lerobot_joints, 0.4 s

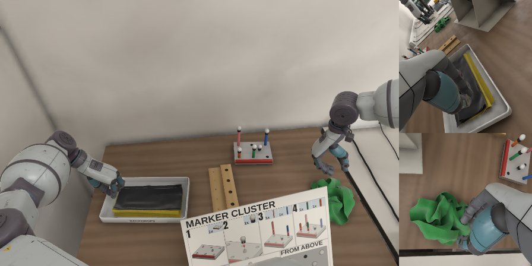R joints 101 58 -111 102 82 -65 -8, 580 -350 125, -33 -47 -81, 48 66 -58, 27, tips 22 34 153, 30 82 154, 6 82 154. L joints 83 50 -85 54 122 -80 -114, 726 454 105, 7 -1 -100, 30 95 1, 0, tips 20 -51 152, 31 -65 155, 6 -63 154. Torso joints 531. Base. Camera 28 240 931, 73 -14 -66, -24 -97 -6
{"right_j1.pos": 100.5, "right_j2.pos": 58.1, "right_j3.pos": -111.2, "right_j4.pos": 102.3, "right_j5.pos": 81.7, "right_j6.pos": -64.5, "right_j7.pos": -8.1, "right_grip.pos": 23, "right_thumb_x.pos": 21.7, "right_thumb_y.pos": 34.3, "right_thumb_z.pos": 152.7, "right_index_x.pos": 30.0, "right_index_y.pos": 81.8, "right_index_z.pos": 154.2, "right_middle_x.pos": 5.7, "right_middle_y.pos": 81.8, "right_middle_z.pos": 154.3, "left_j1.pos": 82.7, "left_j2.pos": 50.0, "left_j3.pos": -84.6, "left_j4.pos": 54.1, "left_j5.pos": 122.0, "left_j6.pos": -80.3, "left_j7.pos": -114.0, "left_grip.pos": 0, "left_thumb_x.pos": 20.3, "left_thumb_y.pos": -51.1, "left_thumb_z.pos": 152.1, "left_index_x.pos": 30.6, "left_index_y.pos": -64.9, "left_index_z.pos": 155.2, "left_middle_x.pos": 5.7, "left_middle_y.pos": -63.4, "left_middle_z.pos": 153.8, "t1.pos": 530.9, "forward.pos": 0.0, "left.pos": 0.0, "turn_left.pos": 0.0}

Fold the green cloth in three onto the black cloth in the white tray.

{"right_j1.pos": 99.5, "right_j2.pos": 58.6, "right_j3.pos": -111.6, "right_j4.pos": 101.8, "right_j5.pos": 81.6, "right_j6.pos": -63.8, "right_j7.pos": -21.4, "right_grip.pos": 22, "right_thumb_x.pos": 21.7, "right_thumb_y.pos": 36.2, "right_thumb_z.pos": 152.7, "right_index_x.pos": 29.9, "right_index_y.pos": 81.8, "right_index_z.pos": 154.1, "right_middle_x.pos": 5.7, "right_middle_y.pos": 81.5, "right_middle_z.pos": 154.3, "left_j1.pos": 82.7, "left_j2.pos": 50.0, "left_j3.pos": -84.5, "left_j4.pos": 54.1, "left_j5.pos": 122.0, "left_j6.pos": -80.3, "left_j7.pos": -114.0, "left_grip.pos": 0, "left_thumb_x.pos": 21.2, "left_thumb_y.pos": -53.6, "left_thumb_z.pos": 151.6, "left_index_x.pos": 30.2, "left_index_y.pos": -62.9, "left_index_z.pos": 153.9, "left_middle_x.pos": 5.5, "left_middle_y.pos": -62.7, "left_middle_z.pos": 153.7, "t1.pos": 530.9, "forward.pos": 0.0, "left.pos": -0.1, "turn_left.pos": 0.0}
